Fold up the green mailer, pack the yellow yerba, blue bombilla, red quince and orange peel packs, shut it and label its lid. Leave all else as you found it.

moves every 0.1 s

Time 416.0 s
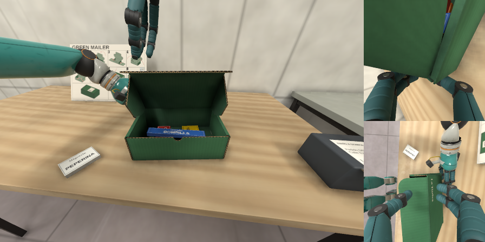C533 R480504326476597499498500600048t500467645i512533646m488532646e557465291 L474554350571570509432571482022t500520645i512481647m488481646e407498277 E500533

R500503500
R500508499501499500500 Lt500500501
R501513498502499500500
R501515498503499500500e507505500
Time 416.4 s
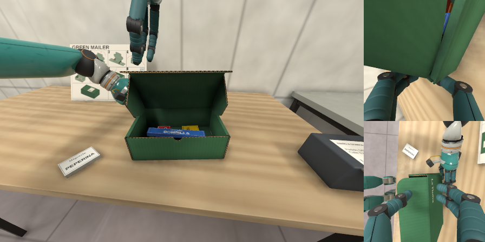C533 R480506326476597500498499600048t500467645i512533646m488532646e558467291 L474554350571570509432571482022t500520646i512481647m488481646e407498277 E500533

R501515497504499500500
R500515495505500500500
R501518494505500500500
R501518494506500500500 Lt500500499
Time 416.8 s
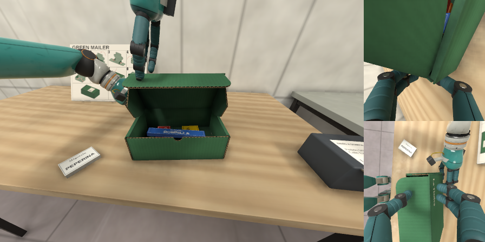C533 R480514324476597507497492600048t500467645i512533646m488532646e562470291 L474554350571570509432571482022t500520646i512481647m488481646e407498277 E500533

R501518494508500500500
R501518493512500500500
R501518493516500500500
R501518492517500501500t500502500
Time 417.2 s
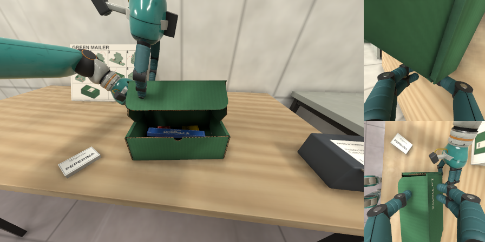C533 R480521321475594524497475597049t500465645i512533646m488532646e567474290 L474554350571570509432571482022t500520645i512481647m488481646e407498277 E500533

R501518493515500501500
R500517497510500500500
R500516500507500500500
R500515501505500500500t500502500
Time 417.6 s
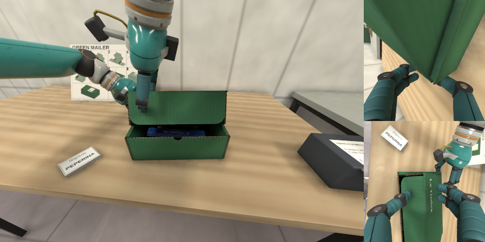C533 R480528319474589539497459591049t500466645i512532646m488532646e569478289 L474554350571570509432571482022t500520645i512481647m488481646e407498277 E500533

R501517499506501500500t500503500
R501521495509501500500
R500522491510500500500e501513497
R500521490507500500500e500512497
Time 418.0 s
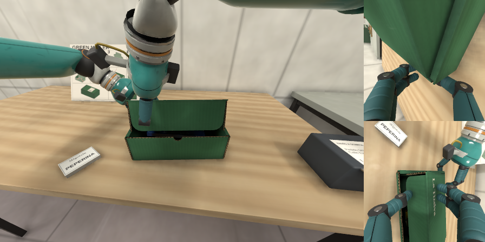C533 R480536316474584548497449586048t500468645i512532646m488533646e570484288 L474554350571570509432571482022t500520645i512481647m488481646e407498277 E500533

R501518491502500500500e499510498 Lt500500501
R501512494492500499500m500498500
R501505498484501499500t500502500m500499500
R500500499481501499500t500504499i500497500m500497500
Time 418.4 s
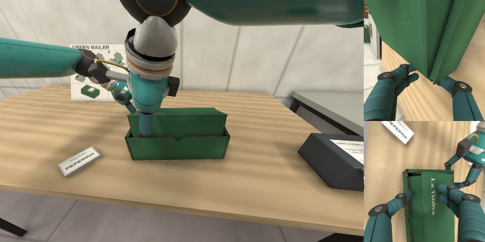C533 R481540313475588541497457590048t500468645i512533646m488535646e570485288 L474554350571570509432571482022t500520646i512481647m488481646e407498277 E500533

R500502498480500499500t500499500i500499500
R500503498482500500500m500495500
R500505499484500500500i500501500m500494500 Lt500500499
R500505499485500500500
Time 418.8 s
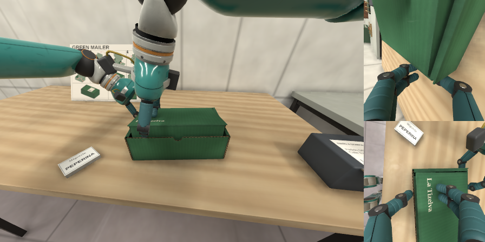C533 R481541312475595520497479598048t500468645i512531646m488536647e568485288 L474554350571570509432571482022t500520646i512481647m488481646e407498277 E500533

R500504499488500500500m500493500
R500503499493500500500m500493500
R500502499
hold
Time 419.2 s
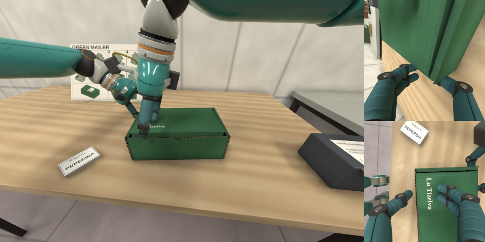C533 R481542311475597507497492600047t500467645i512532646m488532647e567486288 L474554350571570509432571482022t500520645i512481647m488481646e407498277 E500533

Rm500495499
hold
R499504500
R499506500
R500506499499500500500m500499500 Lt500500501
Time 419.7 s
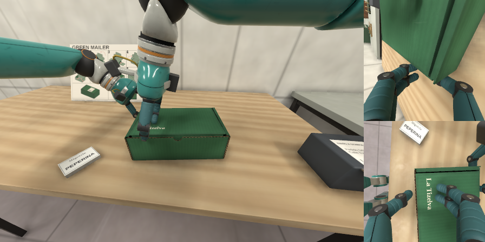C533 R481544311476597506497493600046t500467645i512532646m488529646e567487288 L474554350571570509432571482022t500520645i512481647m488481646e407498277 E500533

R500506499
R500506500m500500501
R499506500
R499506500499500500500m500501501
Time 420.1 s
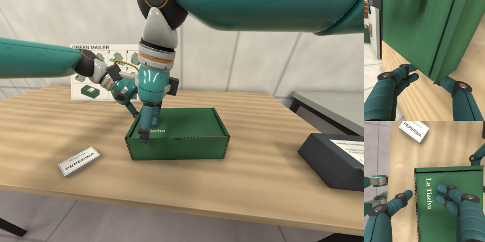C533 R481545312476597506497493600046t500467645i512532646m488529646e566488288 L474554350571570509432571482022t500520646i512481647m488481646e407498277 E500533

R499507499m500502501 Lt500500499
R499509499
R500500501500500500500m500503501
R500500500499500500500m500504502
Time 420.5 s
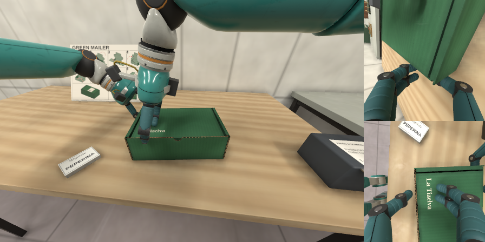C533 R481545312476597507497492600046t500467645i512532646m488530646e566488288 L474554350571570509432571481022t500520645i512481647m488481646e407498277 E500533

Rm500504502
Rm500504502
Rm500505502
hold
Rm500505501
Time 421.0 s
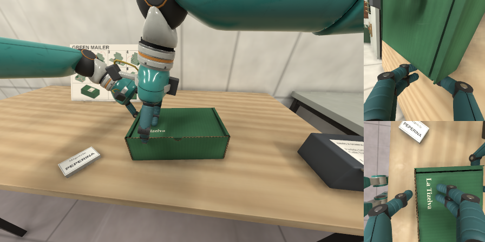C533 R481545311476597506498493600046t500467645i512532646m488530647e566488288 L474554350571570509432571482022t500520645i512481647m488481646e407498277 E500533

R500500500498499500500m500506501
R500498500 Lt500500501
R500497501
Rm500502500
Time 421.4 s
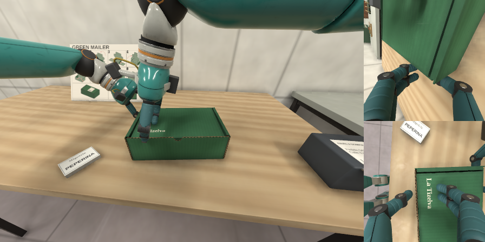C533 R481544311476597504497495600049t500467645i512532646m488535648e566487288 L474554350571570509432571482022t500520646i512481647m488481646e407498276 E500533

R500499500m500498499
Rm500497499
hold
R504495499 L490495504500499500500t500500499
R511487497m500499500 L476486509499497500500
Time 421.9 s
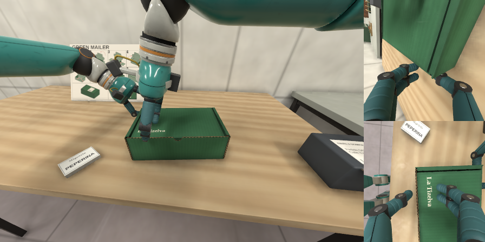C533 R482542311476597504497495600048t500467645i512532646m488533647e567487288 L471552352570570510432571481022t500520646i512481647m488481646e406497276 E500533

R516481496 L470476507499496504500
R518480497 L473470500499497510500
R518480496 L476467495500498514500
R517480496 L477466494500498515500
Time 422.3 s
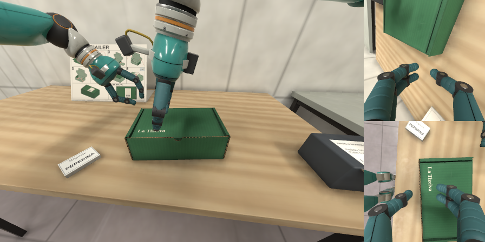C533 R490534309476597505497494600047t500467645i512532646m488532647e575483288 L459539352558580513423560477022t500520645i512481647m488481646e398487275 E500533

R517481496 L477466493499499516500e486463499
R517481497 L478466494499499516500e490463499
R513485498 L484475496499499511500
L493489498499499505500
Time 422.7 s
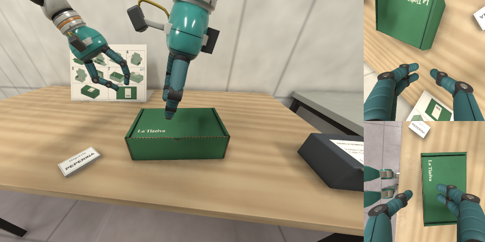C533 R496527308476597505497494600047t500467645i512532646m488532647e581479287 L451527349543589513414545475022t500520645i512481647m488481646e393473275 E500533

L498499499
hold
R500500500
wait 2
L501500500
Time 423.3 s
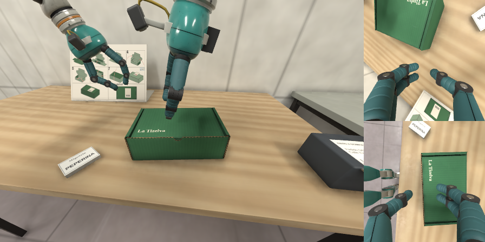C533 R496527308476597504497495600047t500467645i512532646m488532647e581479287 L450527349542590512414544474022t500520645i512481647m488481646e393473275 E500533

hold
L501500500
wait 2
B500500499
B500504494
B499510485
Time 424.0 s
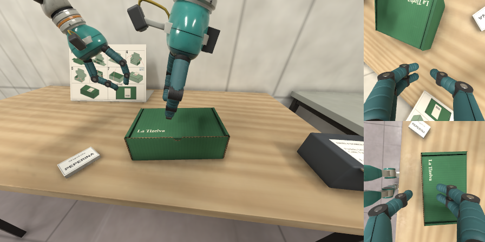C533 R496527308476597504497495600047t500467645i512532646m488532647e581479287 L451526349542590512414543474022t500520645i512481647m488481646e393473275 E500533

B498516474
B498522465
B498527458
B498531452
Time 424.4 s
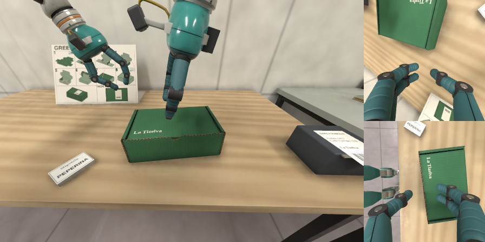C533 R496527308476597504497495600047t500467645i512532646m488532647e581479287 L451526349542590512414543474022t500520645i512481647m488481646e393473275 E500533

B498534448
B498535446
B498534446
B498532448
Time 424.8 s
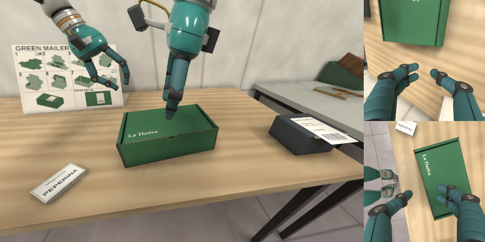C533 R496527308476597504497495600047t500467645i512532646m488532647e581479287 L451527349542590512414544474022t500520645i512481647m488481646e393473275 E500533

B498530453
B498526459
B498521467
B498515475
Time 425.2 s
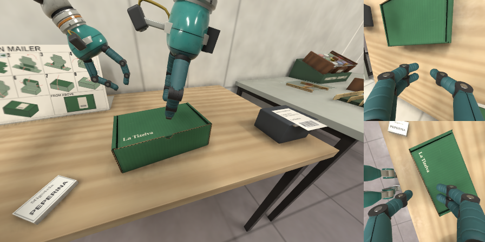C533 R496527308476597504497495600047t500467645i512532646m488532647e582479287 L451527349542590512414544474022t500520645i512481647m488481646e394473275 E500533

B499509485
hold
hold
hold
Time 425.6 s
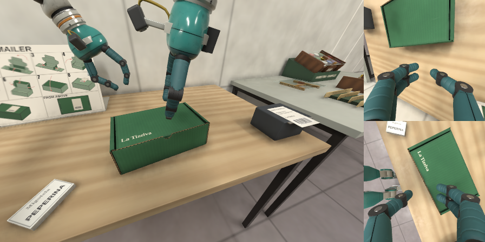C533 R496527308476597504497495600047t500467645i512532646m488532647e581479287 L451527349542590512414544474022t500520645i512481647m488481646e393473275 E500533

hold
hold
R522500501504499499500t500502500i500499500m500498500
R544500501508497498500t500503500i500498500
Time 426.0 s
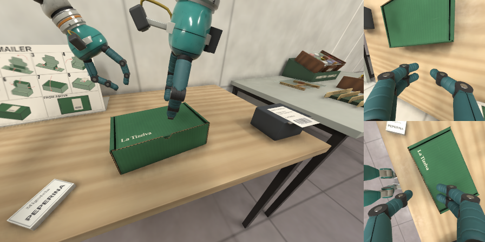C533 R499527308477597506496492600047t500468645i512532646m488532647e585479286 L451527349542590512414544474022t500520645i512481647m488481646e394473275 E500533

R554502501510497498500t500512497i500491498m500491498
R553504501509497498500t500503500i500498500m500497500
R551506502508497498500t500511497i500491498m500490498
R550507502508497498500t500496501i500501501m500501501
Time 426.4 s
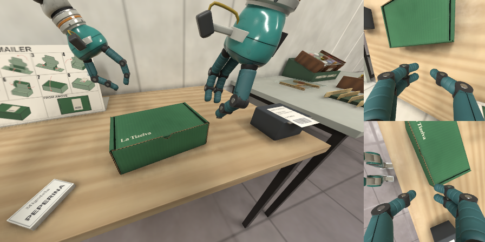C533 R522528309479596519491479597033t500475644i512526645m488526646e605478276 L451527349542590512414544474022t500520645i512481647m488481646e393473275 E500533

R551509502508497498500e542492466
R551510502508498498500
R552511501508498498500t500497501
R551512501508497498500m500501500
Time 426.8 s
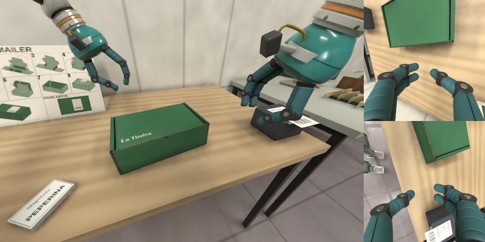C533 R545533310480593530487467594038t500472645i512527646m488527647e623475260 L451527349542590512414544474022t500520645i512481647m488481646e393473275 E500533

R551512502508497498500
R551512502508498498500
R551513502508498498500
R550514502509497498500
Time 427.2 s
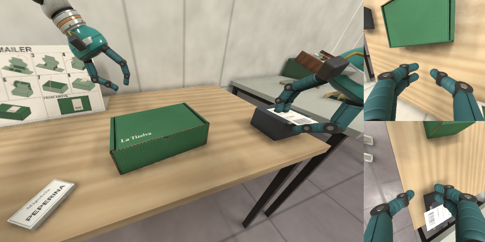C533 R564537310482590539482458589039t500471645i512527646m488528647e634469241 L451527349542590512414544474022t500520645i512481647m488481646e393473275 E500533

R550514502509497498500
R551514501509498498500
R551515501509498498500
R547514501508497498500
